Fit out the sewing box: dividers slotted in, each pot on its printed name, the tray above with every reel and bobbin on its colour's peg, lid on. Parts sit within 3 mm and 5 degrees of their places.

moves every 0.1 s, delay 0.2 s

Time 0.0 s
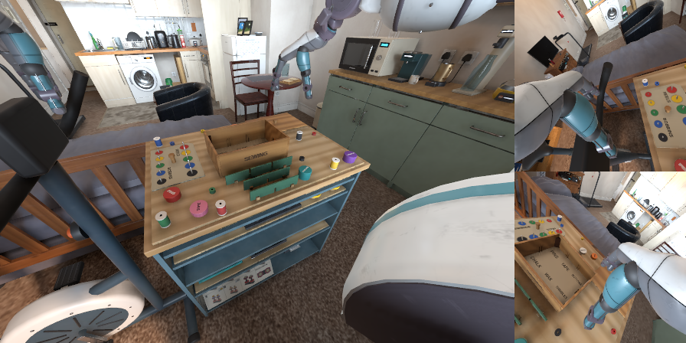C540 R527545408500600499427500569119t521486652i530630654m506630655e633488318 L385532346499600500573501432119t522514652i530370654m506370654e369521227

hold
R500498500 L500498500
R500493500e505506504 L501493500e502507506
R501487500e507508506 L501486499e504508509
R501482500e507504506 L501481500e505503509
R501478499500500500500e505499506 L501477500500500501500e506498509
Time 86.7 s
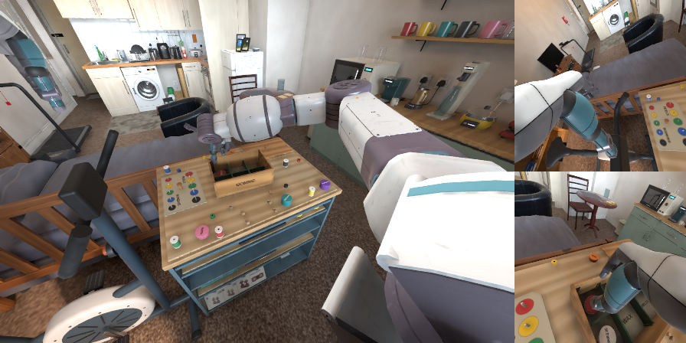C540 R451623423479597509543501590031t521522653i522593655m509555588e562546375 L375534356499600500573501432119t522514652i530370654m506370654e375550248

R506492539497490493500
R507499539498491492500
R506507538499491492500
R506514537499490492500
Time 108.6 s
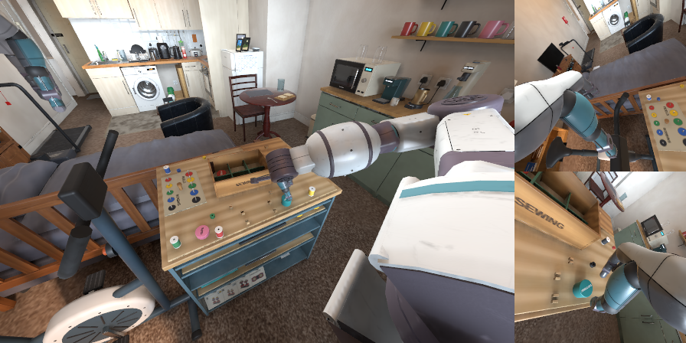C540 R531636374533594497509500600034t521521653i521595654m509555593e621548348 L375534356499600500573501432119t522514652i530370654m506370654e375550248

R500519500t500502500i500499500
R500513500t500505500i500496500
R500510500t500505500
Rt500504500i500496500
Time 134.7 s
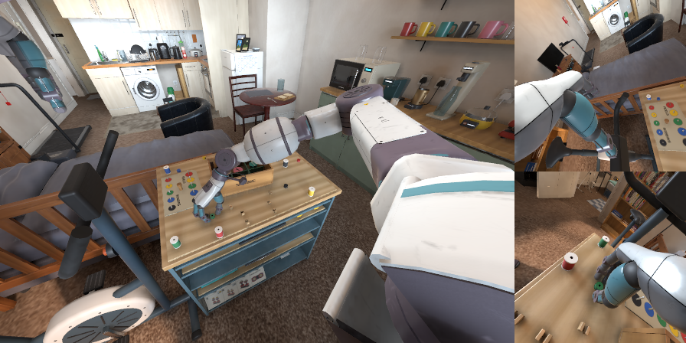C540 R451651355501600500418501442025t521535653i534580655m509580654e572549372 L375535356499600500573501432119t522514652i530370654m506370654e375551249

Rt500505500i500497500m500497500
R500501500t500506500i500495500m500496500
Ri500495500m500495500
R500501500t500507499i500495500m500495500
Rt500507499i500495500m500495500
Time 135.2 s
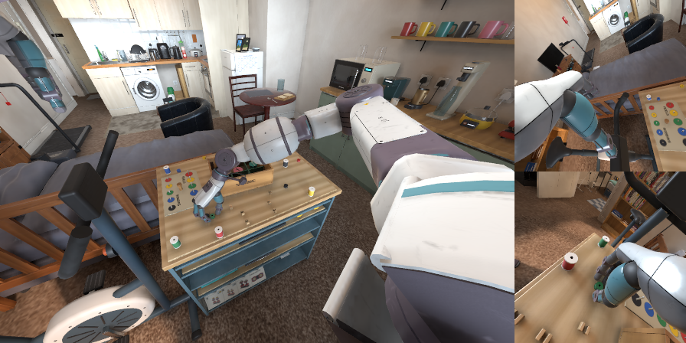C540 R451651355501600500418501442021t521537654i534578655m509578654e572549372 L375535356499600500573501432119t522514652i530370654m506370654e375550249

Ri500495500m500495500
Rt500502500i499499500m500500499
Rt501506498i499498499m500499499
R500500500t501507498
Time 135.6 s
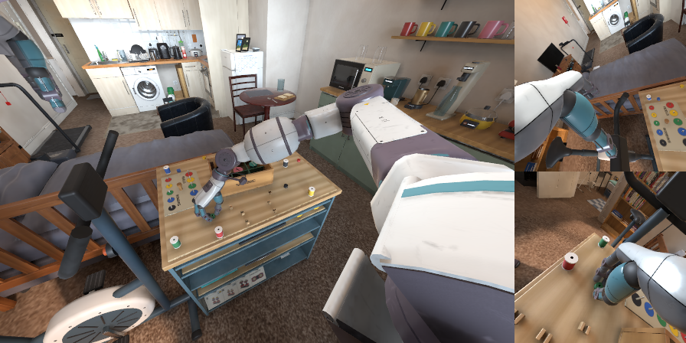C540 R451651355501600500418501442012t521541654i534573655m509573655e572549372 L375535356499600500573501432119t522514652i530370654m506370654e375550248

R498492501t501508498i500496499m500496499
R494483503500501500500t501506499
R479482512500507500500t501505499i499496499m500497499
R464488520500512500500i499497499e473492506
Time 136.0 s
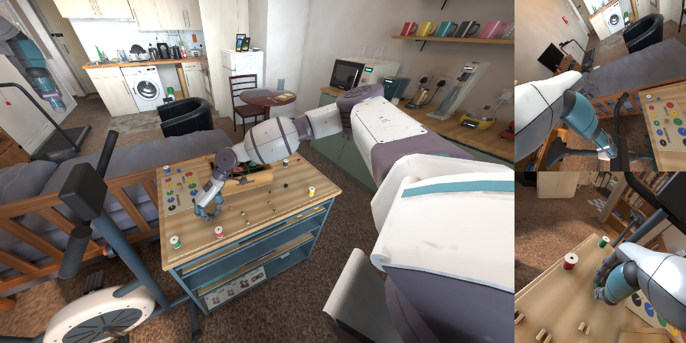C540 R451650355501600500418500442012t521542653i534574655m509574654e573549372 L375535356499600500573501432119t522514652i530370654m506370654e375550248

R455491526500514500500e465491507
R452492527500515500500t501506498e463492506
R453492527501515500500t501507498e463493504
R454491527501515501500m500497499e461491503
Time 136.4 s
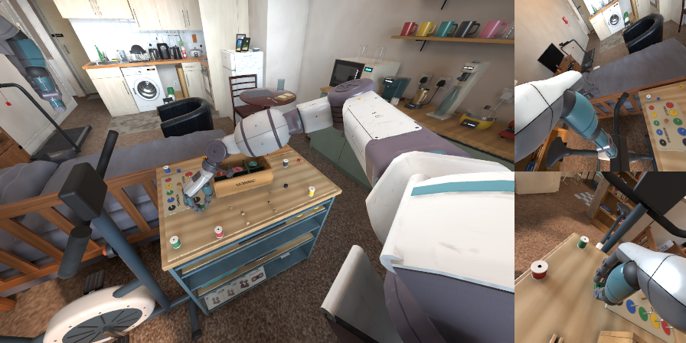C540 R438644363501600499411501455011t521541654i534573655m509573654e563546374 L375534356499600500573501432119t522514652i530370654m506370654e375550249

R454491527501515501500i499496499e460490502
R454493526501515501500e458493501
R453491527501515501500e457491499
R454493527501515500500e457491497
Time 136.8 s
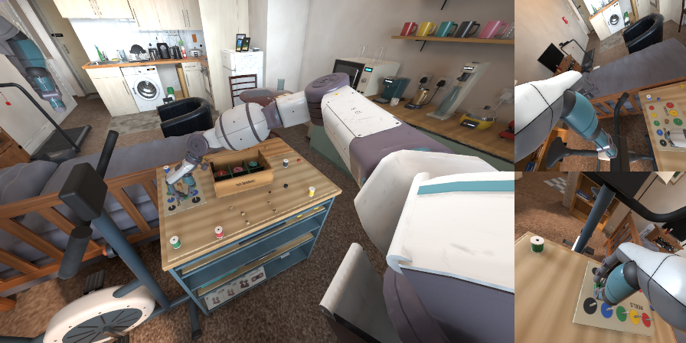C540 R418640374501600499403501476011t521542653i534573655m509573654e546543376 L375535356499600500573501432119t522514652i530370654m506370654e375550249

R459501524502515500500e458492495
R467510520502515501500e464493494
R480512513502511501500
R493513505501506500500
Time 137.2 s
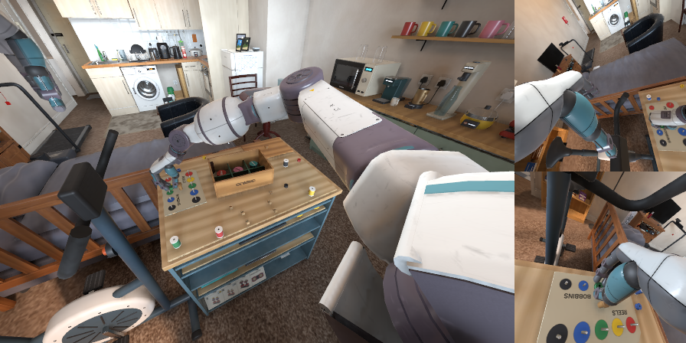C540 R399638385502600499400502497011t521542653i534573655m509573654e528540374 L375535356499600500573501432119t522514652i530370654m506370654e375550248

R500509502501503501500
R501504501
R501502501
hold
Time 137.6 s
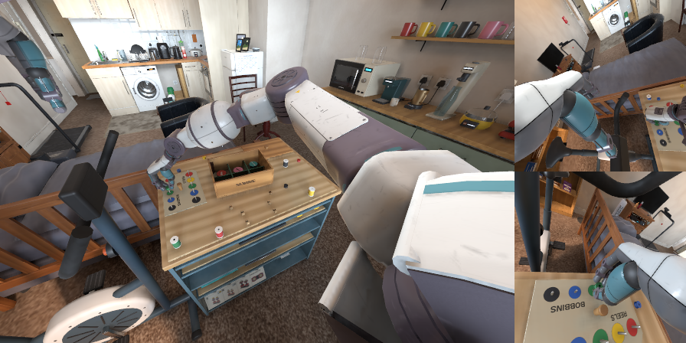C540 R394643389501600499400501509011t521542653i534573655m509573654e521540373 L375535356499600500573501432119t522514652i530370654m506370654e375550248

hold
hold
hold
hold
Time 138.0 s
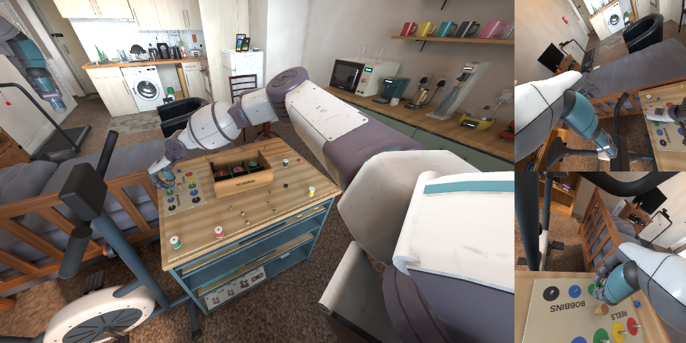C540 R394644389500600500400500509011t521542653i534573655m509573654e522540373 L375535356499600500573501432119t522514652i530370654m506370654e375550248

R500501499
R500502498
R499504498501501500500
R498505500
R498505501500500500500
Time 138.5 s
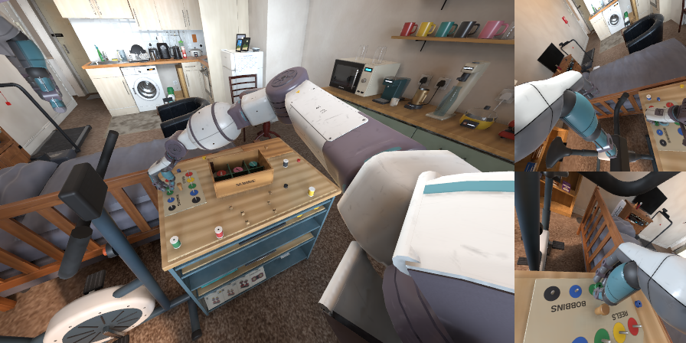C540 R394645388500600500400500509011t521542653i534573655m509573654e521540373 L375535356499600500573501432119t522514652i530370654m506370654e375550248

R500505502
R501505501
R500505500
R500505499
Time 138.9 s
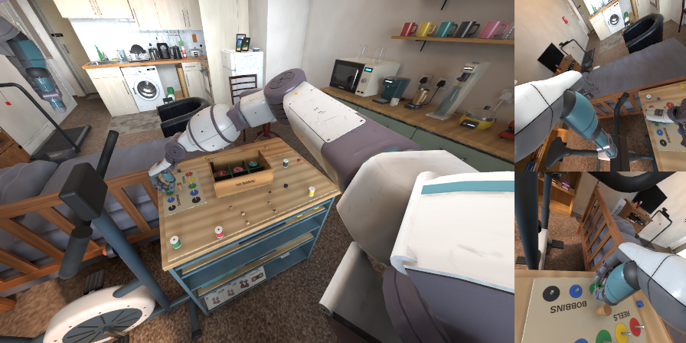C540 R394647389501600501400501510011t521541653i534573655m509573654e520541373 L375535356499600500573501432119t522514652i530370654m506370654e375550248

R500504500
R500504500
R500504500
R500504500
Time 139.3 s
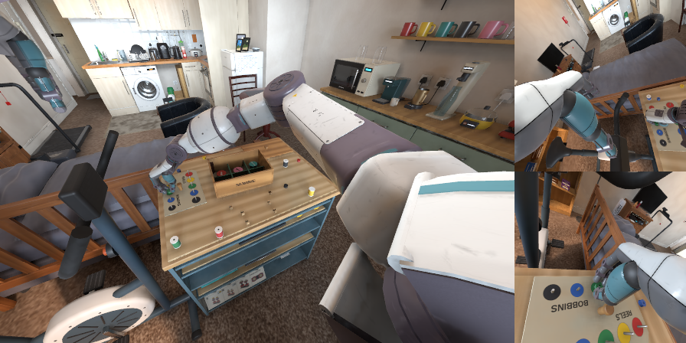C540 R394649389500600501400500510011t521542653i534573655m509573654e520542373 L375535356499600500573501432119t522514652i530370654m506370654e375550248

hold
hold
hold
Rt501506499i500497499
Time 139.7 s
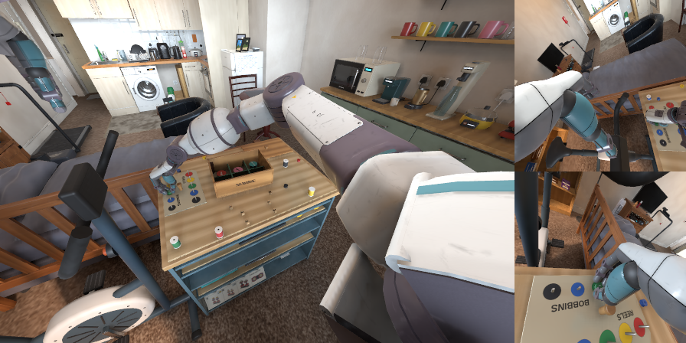C540 R394650389500600501400500510011t521541653i534573655m509573654e520543373 L375535356499600500573501432119t522514652i530370654m506370654e375550248

Rt500502500i500499500m500499500
Rt500499500i500501500m500501500
R500500500
Ri500501500m500501500
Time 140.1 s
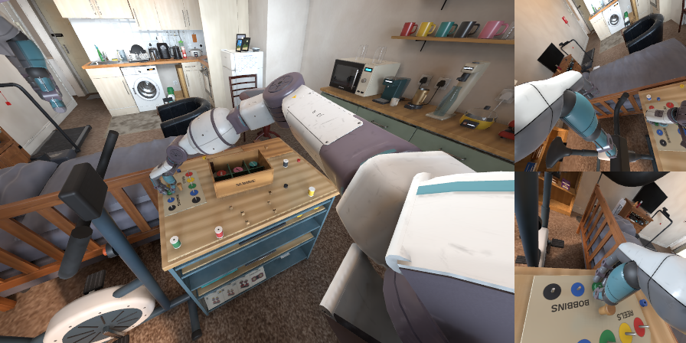C540 R394650389500600501400500510012t521541654i534573655m509574655e520543373 L375535356499600500573501432119t522514652i530370654m506370654e375550248

Rt500499500i500501500m500501500
Rt500498500i500503500m500503500
Rt500496500i499504500m500504500
Rt500497500i500503500m500503500
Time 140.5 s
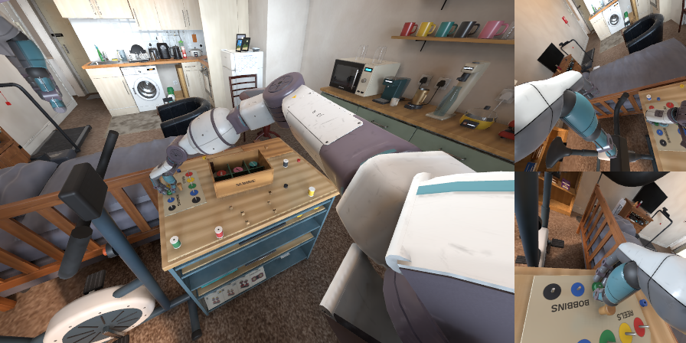C540 R394650389500600501400500510015t521540654i534575655m509575655e520543373 L375535356499600500573501432119t522514652i530370654m506370654e375550248

Rt500499500i500502500m500501500
Rt501501500
hold
Ri500499500
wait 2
R500490500e501491500
R500478500
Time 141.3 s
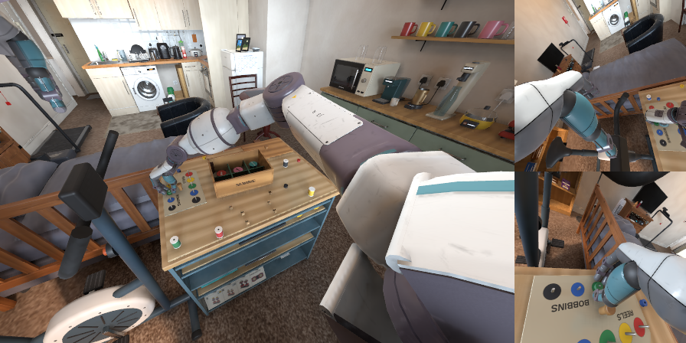C540 R394650389500600501400500510020t522538654i534578655m509578655e520543373 L375535356499600500573501432119t522514652i530370654m506370654e375550248

R500462500
R501453500e510477501
R501446500e512473500
R504448501e513476500
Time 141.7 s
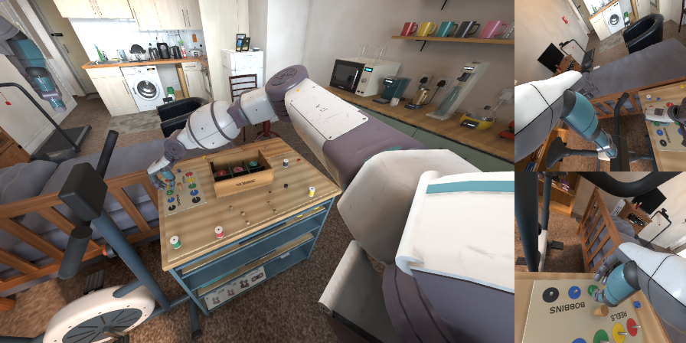C540 R394641389500600501400500510020t522538654i534577655m509578655e522538373 L375535356499600500573501432119t522514652i530370654m506370654e375550248

R516454507e523479501
R530464512500502499500i500501500
R542477517500503500500t500498500i500503500m500502500
R549488519499503500500e547499502
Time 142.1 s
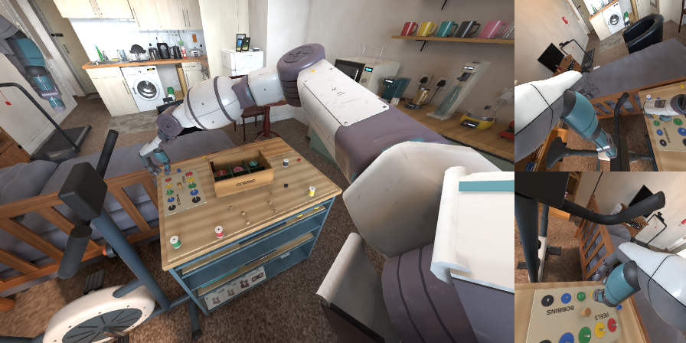C540 R397619390500600501400500510020t522538654i534577655m509578655e529526373 L375534356499600500573501432119t522514652i530370654m506370654e375550249

R552496520499503500500e549500500
R550496520499502500500e547500498
R550499519499502499500
R550496521500503499500
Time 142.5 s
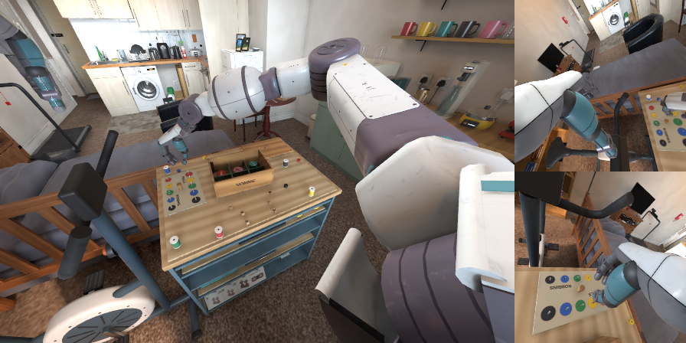C540 R416612397500600501401499514024t521536654i534580655m509580655e549524374 L375534356499600501573501432119t522514652i530370654m506370654e375550248

R551496521500503499500
R551497520499503499500e543507492
R550497520499503500500e541506491
R550498520500503500500e541508489
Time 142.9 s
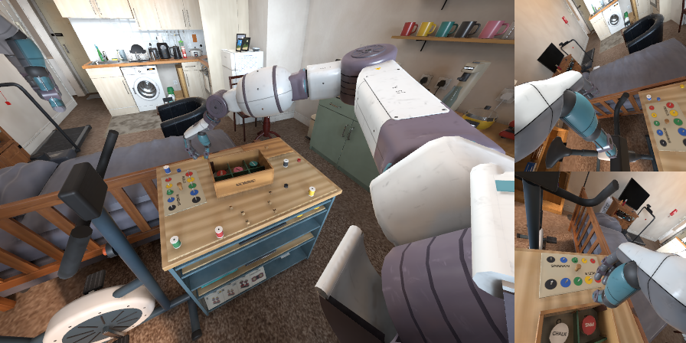C540 R438611406500600501402500518024t521536654i534580655m509580655e570528372 L375535356499600500573501432119t522514652i530370654m506370654e375550248

R551502519500503499500e540512488
R550502520500503499500e537512487
R550504520500503499500e534512487
R550506520500503499500e532512486
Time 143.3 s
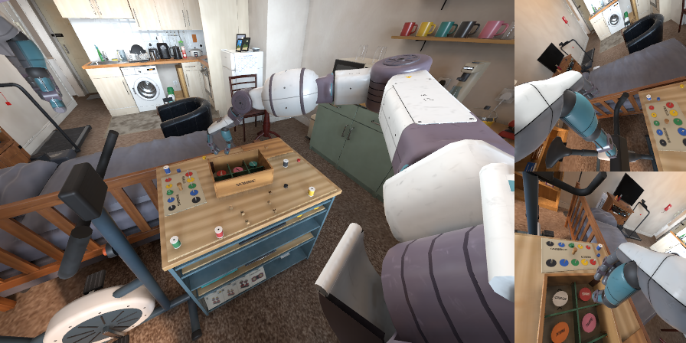C540 R460610414500600501403500522024t521536654i534580655m509580655e588532367 L375535356499600500573501432119t522514652i530370654m506370654e375550248

R550508520499503500500e530513486
R549509520499503500500e528513485
R549512519500503499500e526513486
R549514519500503499500e524512485
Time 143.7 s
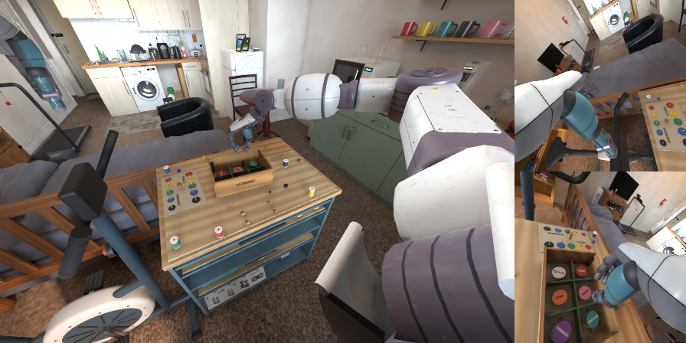C540 R481613423500600500404500527024t521536654i534580655m509580655e602537361 L375535356499600500573501432119t522514652i530370654m506370654e375550248

R548516519500503500500e521511486
R548516520500503500500
R548519518500503499500
R547520518500503499500
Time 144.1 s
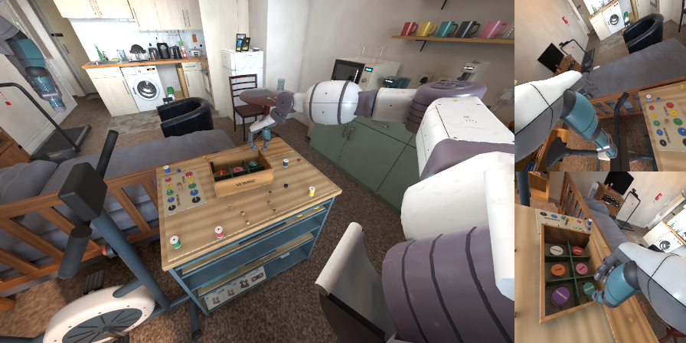C540 R502618431500600500405500531024t521536654i534580655m509580655e613543354 L375535356499600500573501432119t522514652i530370654m506370654e375550248

R547519519500503500500
R547519519500503500500
R547519519500503499500
R547519518500503499500
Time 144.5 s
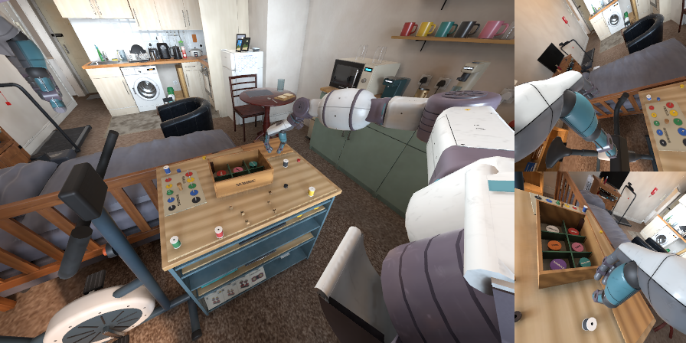C540 R523627439500600500406500535024t521536654i534580655m509580655e619546350 L375535356499600500573501432119t522514652i530370654m506370654e375550248

R547519518500503500500
R547519519500503500500
R544518518500503499500
R539516516
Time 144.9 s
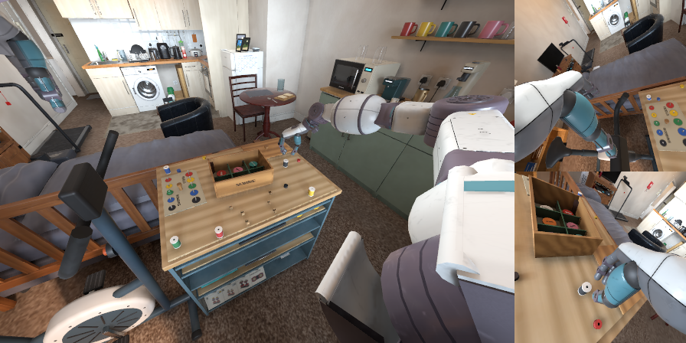C540 R543635447500600499408500539024t521536654i534580655m509580655e622548347 L375535356499600500573501432119t522514652i530370654m506370654e375550248

R527511511501502499500
R515506506
R507503502
R504502501
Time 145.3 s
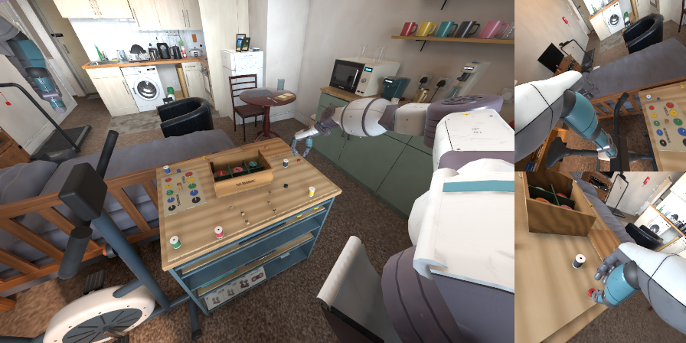C540 R559641454500600499409500542024t521536654i534580655m509580655e621548348 L375535356499600500573501432119t522514652i530370654m506370654e375550248

hold
hold
hold
hold
